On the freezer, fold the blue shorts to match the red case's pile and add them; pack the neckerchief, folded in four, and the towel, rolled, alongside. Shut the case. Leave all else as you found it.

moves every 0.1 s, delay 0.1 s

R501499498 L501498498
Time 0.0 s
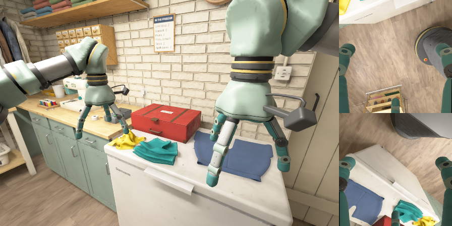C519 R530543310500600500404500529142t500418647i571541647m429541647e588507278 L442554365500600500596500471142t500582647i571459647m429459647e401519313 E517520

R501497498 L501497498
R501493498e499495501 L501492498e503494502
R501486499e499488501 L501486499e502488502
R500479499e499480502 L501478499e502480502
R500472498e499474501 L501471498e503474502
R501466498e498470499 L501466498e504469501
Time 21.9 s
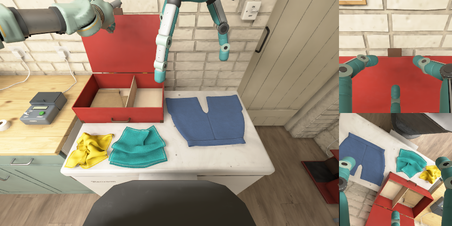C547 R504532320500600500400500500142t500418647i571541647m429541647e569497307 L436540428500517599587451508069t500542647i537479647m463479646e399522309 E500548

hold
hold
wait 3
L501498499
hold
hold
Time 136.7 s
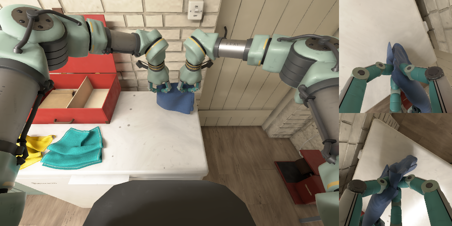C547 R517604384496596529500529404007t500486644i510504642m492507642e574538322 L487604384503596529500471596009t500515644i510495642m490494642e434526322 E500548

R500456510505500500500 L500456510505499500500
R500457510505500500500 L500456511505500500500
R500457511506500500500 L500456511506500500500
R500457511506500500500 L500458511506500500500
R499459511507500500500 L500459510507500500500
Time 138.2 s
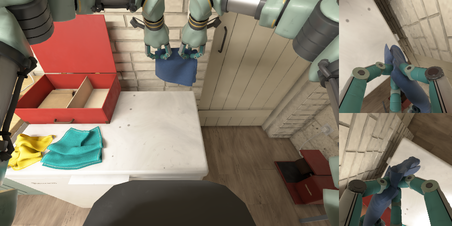C547 R518570395496590543499543410007t500486644i510504642m492506642e570521319 L487570395503590544499456590009t500515644i510495642m490494642e437511316 E500548

L500498498
hold
hold
hold
hold
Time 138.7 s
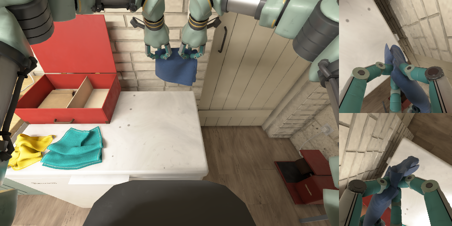C547 R518570395496590544499544410007t500486644i510504642m492506642e570521319 L487570395503590544499456590009t500515644i510495642m490494642e437511317 E500548

hold
hold
B500501500
B500506500
B500512500
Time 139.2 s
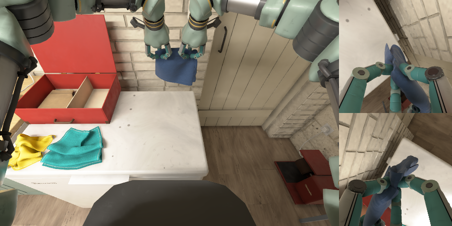C547 R518570395496590544499544410007t500486644i510504642m492506642e570521319 L487570395503590544499456590009t500515644i510495642m490494642e437511317 E500548

B500519500
B500526500
B500533500
B500538500
B500543500
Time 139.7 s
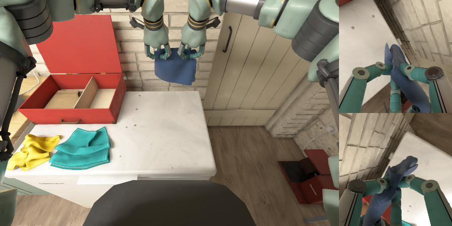C547 R517570395496590544499544410007t500486644i510504642m492506642e568521319 L486570395503590544499456590009t500515644i510495642m490494642e436511316 E500548

B500548500
B500553500
B500558501
B500562501
B500564500
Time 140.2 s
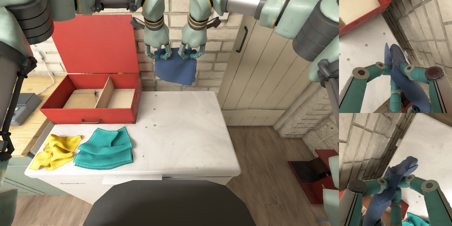C547 R517570395496590544499544410007t500486644i510504642m492506642e569521319 L486570395503590544499456590009t500515644i510495642m490494642e436511316 E500548

B500567500
B500569501
B499570500
B499571500
B500571500
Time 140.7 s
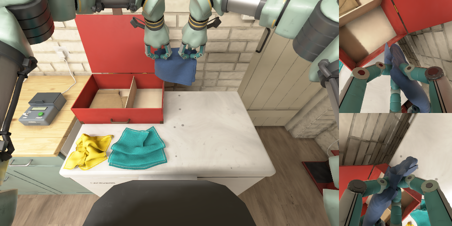C547 R518570395496590544499544410007t500486644i510504642m492506642e570521319 L487570395503590544499456590009t500515644i510495642m490494642e437511316 E500548

L499498497 B500571501
B500570501
B500568500
B500565500
B500562500
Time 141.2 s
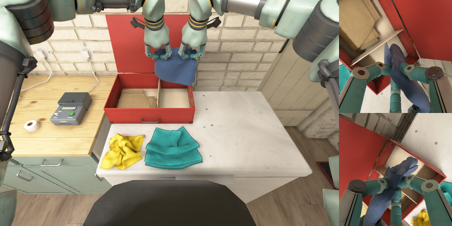C547 R518570395496590544499544410007t500486644i510504642m492506642e570521319 L487570395503590544499456590009t500515644i510495642m490494642e438511317 E500548

B500559500
B500555500
B500550500
B500545500
B500540500
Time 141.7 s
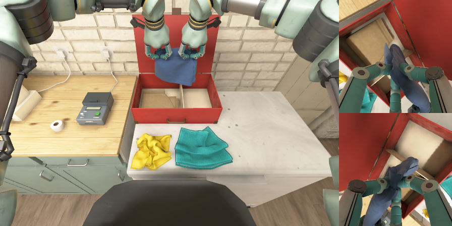C547 R518570395497590544499544410007t500486644i510504642m492506642e571521319 L487570395503590544499456590009t500515644i510495642m490494642e438511317 E500548

B500534501
B500528500
B500521500
B500515500
B500508500
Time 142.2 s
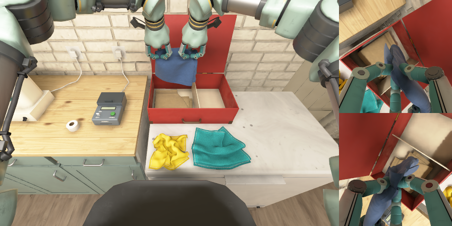C547 R518570395497590544499544410007t500486644i510504642m492506642e571521319 L487570395503590544499456590009t500515644i510495642m490494642e438511316 E500548

hold
hold
hold
hold
hold
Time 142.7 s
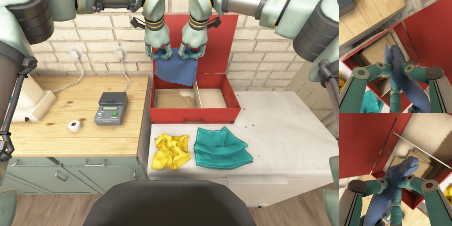C547 R518570395496590544499544410007t500486644i510504642m492506642e570521319 L487570395503590544499456590009t500515644i510495642m490494642e437511316 E500548

hold
hold
hold
hold
hold
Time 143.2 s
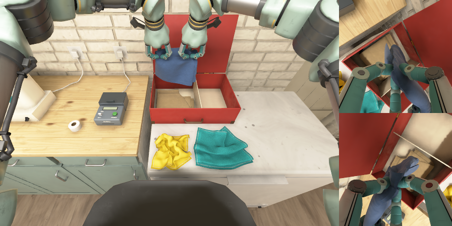C547 R518570395496590544499544410007t500486644i510504642m492506642e570521319 L487570395503590544499456590009t500515644i510495642m490494642e437511316 E500548

hold
hold
R500500503501500500500 L500500502501500500500
R501502509502500500500 L501502508502500500500
R502505517504500500500 L502506515504500500500
R503507523505500500500 L502509520505500500500
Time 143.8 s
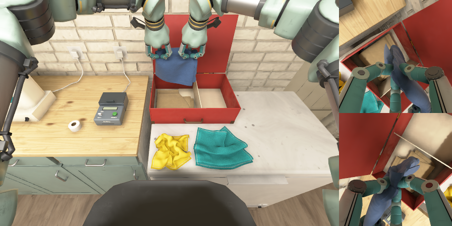C547 R518571397496590544499544410007t500486644i510504642m492506642e570522320 L487571396503590544499456590009t500515644i510495642m490494642e438512317 E500548

R503510527506500500500 L503511523506500500500
R503512528506500499500 L502513524507500499500
R502515527507500499500 L502515523507500499500
R502516525507500500500 L502517522507500499500
R501518523507500500500 L501517521507500500500
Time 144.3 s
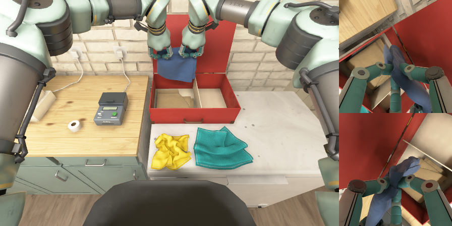C547 R519575408497586550499550414007t500486644i510504642m492506642e565527322 L488576406503586551499449586009t500515644i510495642m490494642e442518320 E500548

R501519522507500500500 L500519520507500500500
R500522522507500500500 L500521519507500500500t500479488
R500525521507500500500 L500523519506500500500
R500528518507500500500 L500525516506500500500
R500530513506500500500i476489483 L499526513506499500500
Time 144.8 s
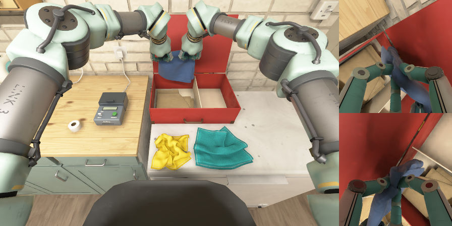C547 R519584418497581558499558419007t500486644i510503642m492506642e561536324 L489584415503581558499442581009t500515644i510495642m490494642e446528323 E500548

R500531507505500500500 L499528507
R500532502 L500529502503500500500
R500531498501500500500 L500529499
R500530495499500500500 L499529497
R500526488496500500500m521486484 L499526492498500499500
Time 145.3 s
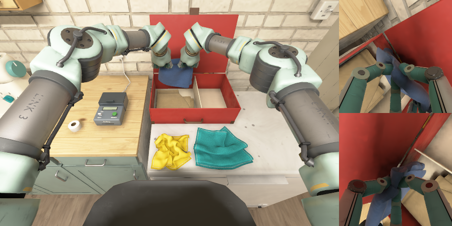C547 R519598422496578563499563422007t500486644i510503642m492506642e560545325 L488596419503578562499438578009t500515644i510495642m490494642e447536324 E500548

R500523480493500500500 L499523486495500499500
R500519472491500500500 L499520478492500500500
R500518468490500500500 L500518472491500500500
R500518468489500500500 L500517471490500500500
R500518470488500500500 L499517472489500500500
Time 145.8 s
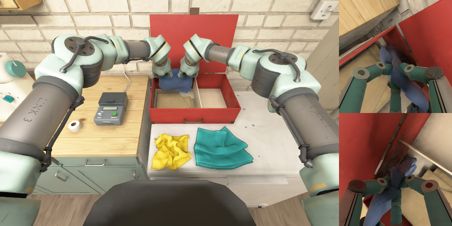C547 R519608415496583555499555417007t500486644i510503642m492506642e563549325 L489607414503582557499443582009t500515644i510495642m490494642e446540325 E500548

R500519472487500500500 L499519474488500500500
R499519474487499500500 L499520475487501500500
R499519475487499500500 L499519475486501500500
R500517475487500500500 L499518475486501500500
R500516474487500500500 L500518474486500500500
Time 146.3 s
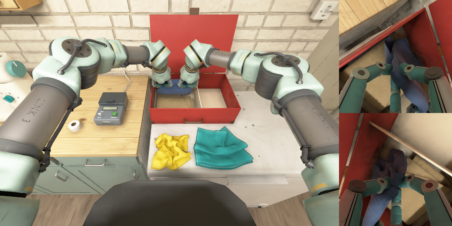C547 R519617404496592540500540408007t500486644i510504642m492506642e565550325 L488616404504591542499458591009t500515644i510495642m490494642e444542325 E500548

R500516474487500500500 L500518474486500500500
R500515476487499500500 L500517475486500500500i476513483
R500514478488500500500i476488483 L500515477487500500500m524514483
R499511481490500500500 L500513481489500500500
R499508485492500499500 L499509484491500500500i476513482m524514482
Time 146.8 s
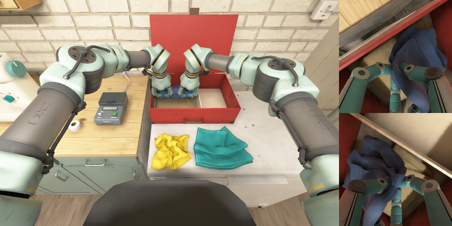C547 R519624394496597522500522403007t500487644i510504642m492507642e564553325 L489624394504597523499477597009t500514644i510495643m490494643e445546325 E500548

R499504490m522485483 L499505489
R500501494
hold
hold
hold
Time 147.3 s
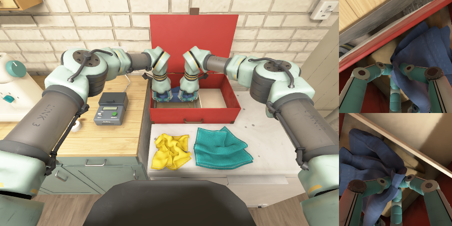C547 R519627390497599515500515401007t500486644i510504642m493507642e563554325 L489627390504599516499485599009t500514644i510495643m490494643e446548325 E500548

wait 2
R501498498497500500500t500517490i479490485m518487485 L499498497497500500500t500482490i479512485m521512485
R501498497495500500500t500504497i493498496m504495496 L499498496495500500500t500495496i493503495m507504495
R501498495t500488502i511508503m487505503 L500498495495500500500t500511501i511493502m489494502
R500498494497500500500t500482503i517512504m480509504 L500498495t500517502i518489503m483490503
R500498494t500481503i520514504m479511504 L499497494t500518502i520488504m481489504
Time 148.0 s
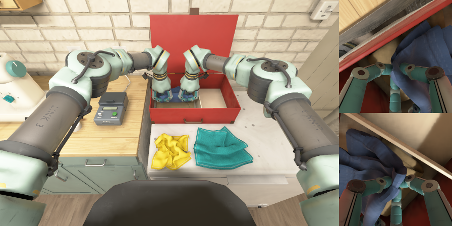C547 R520627390497599512500512401011t500484644i511504643m490507643e561554325 L489627389504599511499489599013t500517644i511494643m489493643e448549325 E500548

R500497494t500489501i512508502m487507502 L499497494i512493503m487493503
Rt500497500i505503501m495503501 L499497494t500503501m495498501
R500498495t500501500 L499498495t500499500i500500501
R501498495i499499500m501499500 L499499495t500498500i499501500m501501500
R501498495 L499499495
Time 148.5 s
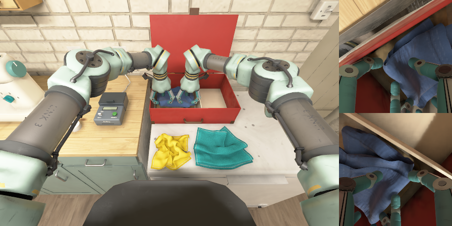C547 R520626389497599510500510401050t500467647i529517647m471517647e562553325 L489626388504599510499490599051t500533647i529483647m471483647e447548326 E500548

R501498495 L499498494t500499500
R501498494 L499498493
R501497492 L499497491
R500496489 L499496489
R500495486 L499494486
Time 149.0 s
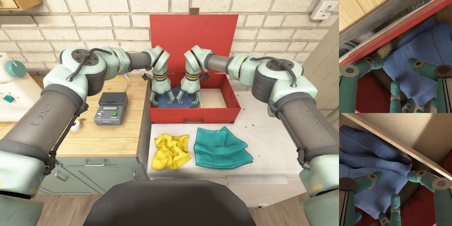C547 R520626387497599510500510401048t500468647i528516647m472516647e564553325 L489626386504599510499490599048t500532646i528484647m472484647e445547325 E500548

R500493484 L499493484
R501490483 L500490483
R501488484 L499488484
R501485485 L499484485
R501482487 L499482487
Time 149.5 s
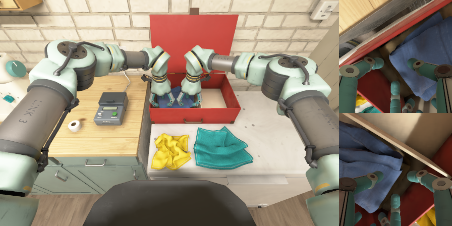C547 R520623382497599511500511401048t500468647i528516647m472516647e569550324 L489623381504599511499489599048t500532646i528484647m472484647e440542325 E500548

R501480489 L499481489
R501479491 L498480491
R501481494 L498482493
R501484495 L498483495
R504484494 L495484493
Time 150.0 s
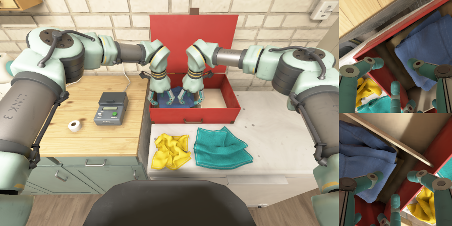C547 R521616378497599511500511401048t500468647i528516647m472516647e573545323 L488616377504599511499489599048t500532646i528484647m472484647e437536324 E500548

R508483491 L491483490
R514479486 L485478485
R519475482 L481476480
R524477477 L475477476499501500500
R527483475499500500500 L472483473499502500500
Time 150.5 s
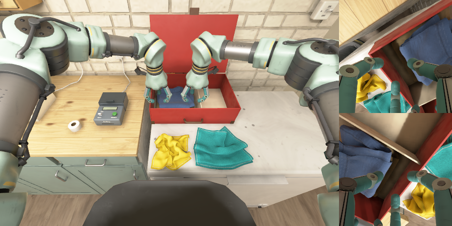C547 R525609374497599511500511401048t500468647i528516647m472516647e579540321 L484609373504599511499489599048t500532646i528484647m472484647e431529322 E500548

R529489473498500500500 L469489472498504501500
R531494472496500499500 L467494472497505501500
R532496471496500499500 L465496471496506502500e470490488
R533497470496500498500 L463497471496506502500
R534497469496500498500 L462497470496507502500
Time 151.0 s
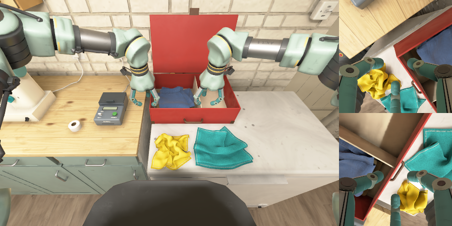C547 R537605364497600508500508400048t500468647i528516647m472516647e593536315 L472605363503600508505492600048t500532646i528484647m472484647e416523317 E500548

R535497468496500498500 L461497470496507502500
R534498469496500499500 L461498471496506502500
R532498470496500499500 L463498473496505501500
R527498475496500499500 L469499477497505501500
R522498480 L475499482497504501500
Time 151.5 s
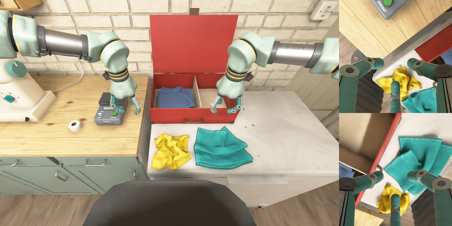C547 R551604352499600503500503400048t500468647i528516647m472516647e606535307 L456604351501600503514497599048t500532646i528484647m472484647e402520310 E500548

R513499487 L484499489
R507499493
hold
hold
hold
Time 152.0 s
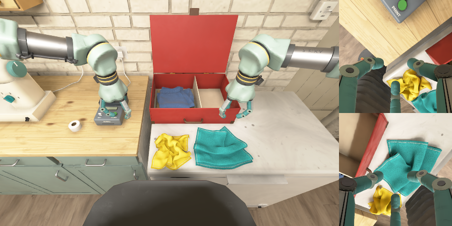C547 R557604347500600500500500400048t500468647i528516647m472516647e611534303 L450604347500600500517500599048t500532646i528484647m472484647e396520307 E500548

hold
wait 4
R497500496500501500500 L504499494500497500500
R495502493500502500500t500501500i499499500m502499500 L508499489500493500500m501500500
R492504489500503500500i499500500m501500500 L513500482500489500500
R489505486500505500500 L516500477500485500500i498501499m502501499
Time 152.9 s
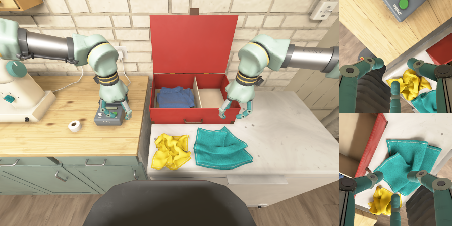C547 R557604346500600500499500400048t500468647i527516647m472516647e611535303 L451604345500600500514500599048t500532646i528484647m472484647e397520307 E500548

R487506483500506500500 L519502473500482500500t500499500i499500500m501501500
R485507481500507500500t500501500i499499500m501499500 L521504471500480500500i499501500
R485508480500507500500 L522506471500479500500t500496499i495503499m505503499
R485508480500507500500 L522507471500479500500t500500501i499500500m501500500
R485508480500507500500 L521508472500479500500t500499500
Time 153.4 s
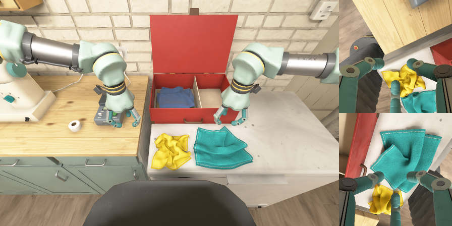C547 R552607340500600500491500400045t500469647i526515647m474515647e611537304 L458606336500600500490500599044t500531646i526485647m474485647e399520308 E500548

R485508481500507500500t500501500i499500500m501500500 L521510474500479500500i501500500m499500500e514505510
R484508481500507500500 L520511475500478500500i501500500m499500500e515508511
R484508480500507500500 L520513476500478500500t500499500i499501500m501501500e516510512
R485508480500507500500t500501500 L519514477500478499500i500500501m500500501e516511511
R485508480500507500500m501499500 L518516478500479499500i499500500m501500500e517515512
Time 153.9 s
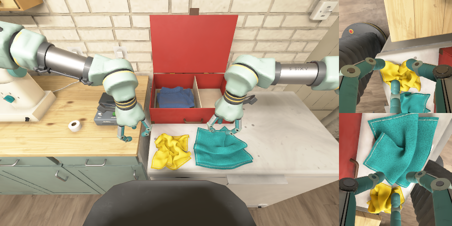C547 R545611332500600500481500402043t500470647i525515646m475515647e609540306 L467610325500600500460500592042t500530646i525486646m475486646e404522312 E500548

R485508480500507500500i500499500 L518517479500479500500t500499500
R484508480500507500500 L518518479500479500500i498501499m502501499
R484508480500507501500t500504499i495497499m505497499 L517519481500478500500t500499500i499500500m500501500
R484509481500507501500t500501500i499500500m501500500 L517520482500478499500m501501500
R485508481500507500500t500504499i496498499m504498499 L517521483500478499500t500496499i496503499m505503499
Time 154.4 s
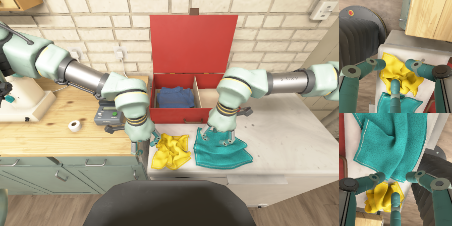C547 R539615325500600500471500404040t500472646i525514646m476514646e606543308 L475618317500600500435500576040t500528646i524486646m476486646e412528318 E500548

R485508481500507500500t500500501i499500500m499500500 L517523484500479500500t500499500i500501500m501500500
R485507481500507500500i501500500m498501500 L516525485500481500500
R486507482500507500500 L515528486500484500500m498499501
R489506485500506500500t500499500 L514533488500489500500e520532508
R491504488500504500500e493506505 L512539489e521534507
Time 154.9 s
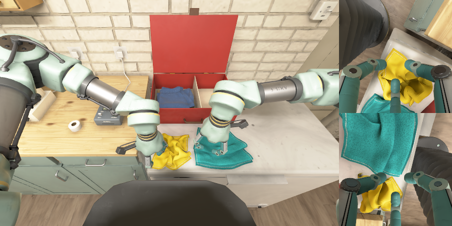C547 R533619317500600500461500408037t500473647i523513646m477513646e602548312 L482628311500600500416500554037t500527646i523487646m477487646e419540322 E500548

R494502492e495503503 L510538492i500499500e517532506
R497500496500501500500e497499502 L507532494e513528503
L504524496e507519502
L502517497
L500512498
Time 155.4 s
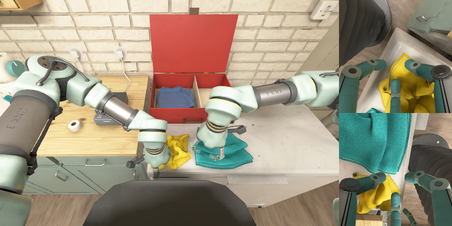C547 R531620314500600500458500409039t500473647i524513646m476514646e600549313 L486642308500600500413500550038t500527646i523486646m477487647e426551324 E500548

L500507499
L499504499
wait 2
Lt500501500m498499500
hold
Lm498499501
R499499499 Lt500501501m498499501
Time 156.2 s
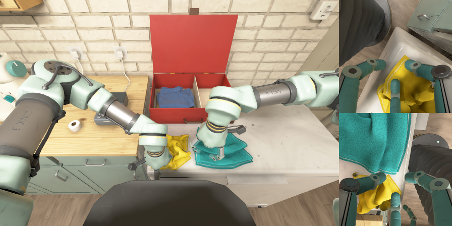C547 R531620315500600500458500409039t500473647i524513646m476514646e600549313 L486645308500600500413500550037t500527646i523486646m477486646e426553325 E500548

Lm497499502
Lt500502501
Lt500502501
hold
Lt500502501
Lt500499500i498501500m500500501
Lt500494498i493505497m506504498
L499502499t500488496i485509494m514509494
Lt500484493i481511490m519511490
Lt500490496i487507494m513507494
Lt500497500i497502500m503502500
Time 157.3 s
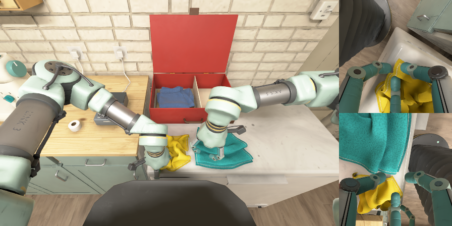C547 R531620315500600500458500409039t500473647i524513646m476514646e600549313 L486646308500600500413500550011t500516643i511494641m489494641e427554324 E500548

Lt500502503i502498503m498498503
Lt500504503i504497504m496497504
Lt500506503i507496504m493495504
L499499500t500508504i509495505m491495505
Lt500505503i504498503m495497503
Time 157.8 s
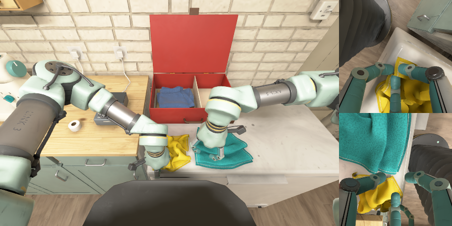C547 R531620314500600500458500409039t500473647i524513646m476514646e600549313 L486646308500600500413500550011t500515643i511493643m489493643e427554325 E500548

L499500501t500504502i502499501m497498502
Lt500499500i496502498m503502499
Lt500495498i492505496m507504497
Lt500496499i493504497m506504498
Li496502499m503502499
